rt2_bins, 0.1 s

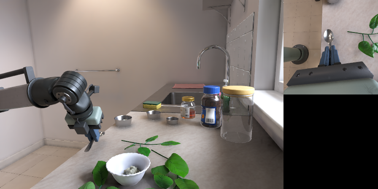R 877 37 45, -9 57 -82, 99 16 0, 8. Camera 1212 -513 288, -29 94 -17, 96 28 -4

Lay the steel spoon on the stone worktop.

0 127 133 124 128 128 130 254
